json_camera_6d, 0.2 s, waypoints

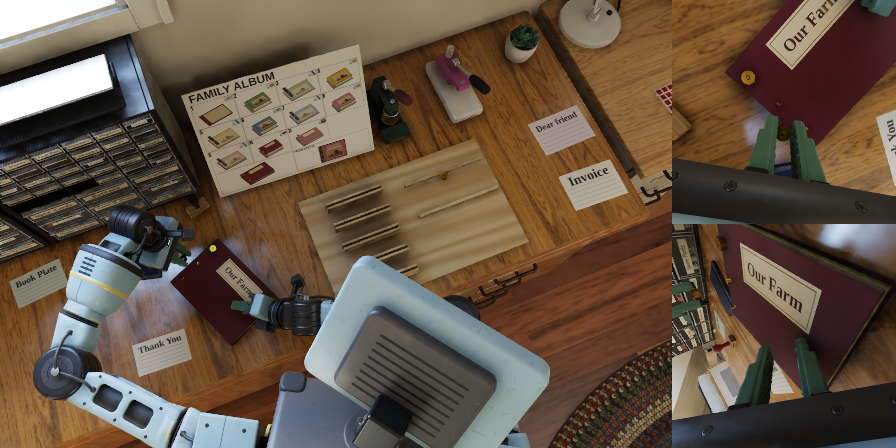R -220 195 1397, -76 0 65, 59 41 69, 24. L -356 79 1399, 27 38 88, -25 92 -32, 15. Base. Camera 1435, 0 -32 -95
{"right": {"position": [-0.220, 0.195, 1.397], "rotation": [0.267, -0.913, 0.309, 0.592, 0.408, 0.695], "gripper": 0.024}, "left": {"position": [-0.356, 0.079, 1.399], "rotation": [0.931, 0.132, -0.341, -0.246, 0.915, -0.318], "gripper": 0.015}, "base": [0.000, 0.000, 0.000]}

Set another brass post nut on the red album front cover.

{"right": {"position": [-0.220, 0.197, 1.402], "rotation": [0.267, -0.912, 0.310, 0.599, 0.409, 0.688], "gripper": 0.026}, "left": {"position": [-0.372, 0.086, 1.417], "rotation": [0.912, 0.193, -0.362, -0.313, 0.897, -0.312], "gripper": 0.000}, "base": [0.000, 0.000, 0.000]}
